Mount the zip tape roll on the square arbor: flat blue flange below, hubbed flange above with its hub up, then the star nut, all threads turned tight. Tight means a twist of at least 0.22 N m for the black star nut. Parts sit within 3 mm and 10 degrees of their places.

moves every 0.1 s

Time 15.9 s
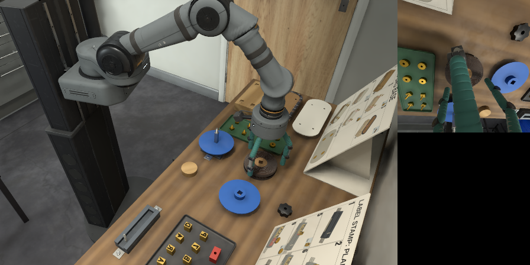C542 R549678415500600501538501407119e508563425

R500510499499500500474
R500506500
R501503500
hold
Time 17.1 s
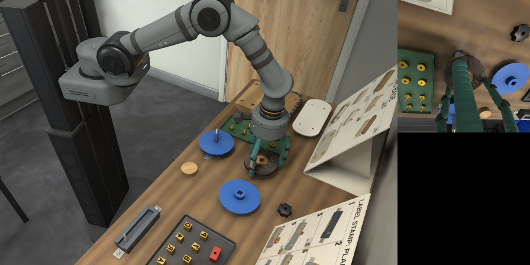C542 R550677415500600500538500407103e508562426

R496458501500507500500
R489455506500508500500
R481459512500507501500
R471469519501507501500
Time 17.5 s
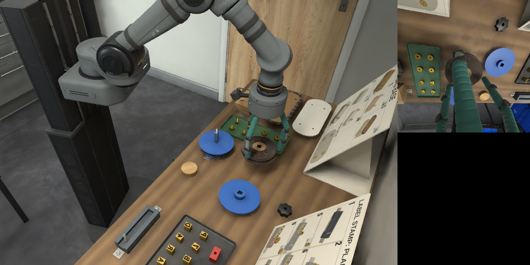C542 R546661417501600499529499404104e498549429

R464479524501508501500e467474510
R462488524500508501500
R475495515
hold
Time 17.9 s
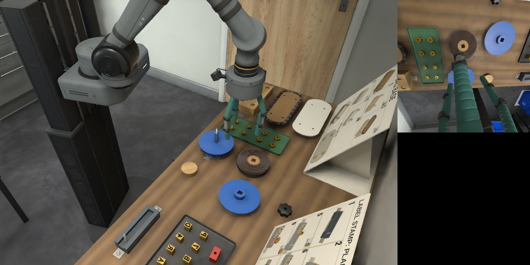C542 R531652426501600499518499402093e486539433

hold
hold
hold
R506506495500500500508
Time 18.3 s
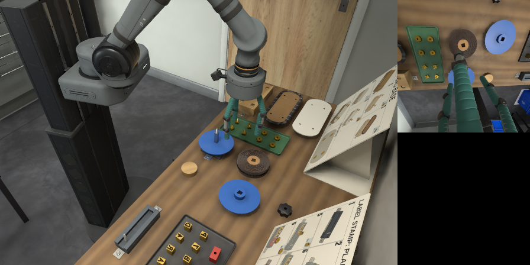C542 R531652426500600500519500402093e487540433

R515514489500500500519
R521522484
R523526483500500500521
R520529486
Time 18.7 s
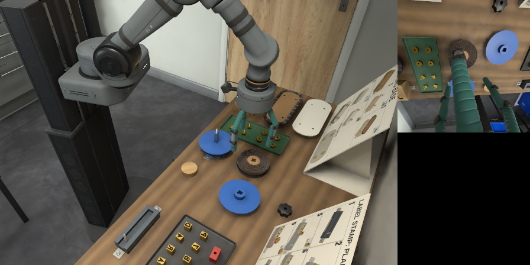C542 R539661420499600500518500402114e496548429

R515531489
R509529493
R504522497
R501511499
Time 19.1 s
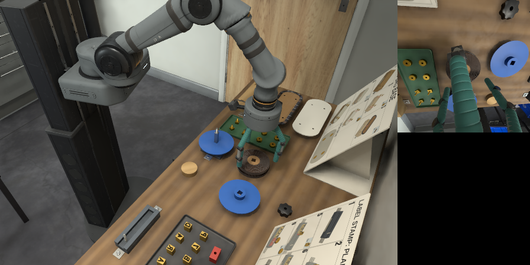C542 R544673417499600500518500402119e504557426

R501503500
hold
R500500500
R500501500
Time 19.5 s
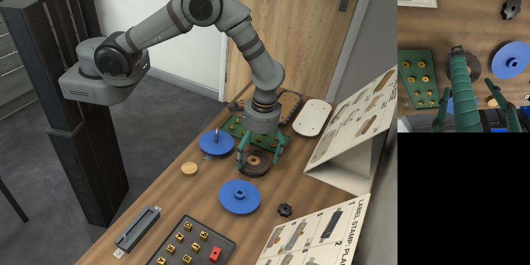C542 R544674417500600500518500402119e504557426

R500507500
R500513500
R500515500
R501514500500500499473
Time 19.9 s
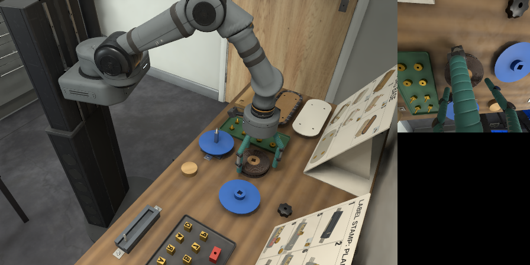C542 R544680417500600500519500402119e506560426

R500509500
R500504500
hold
hold
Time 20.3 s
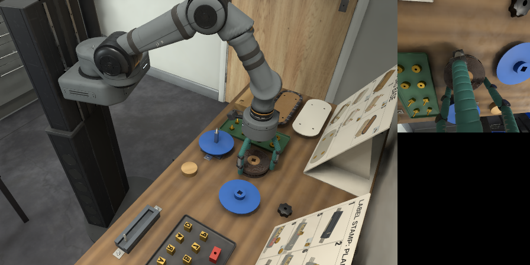C542 R544681417500600500518500402104e506562426

hold
hold
hold
R500489500
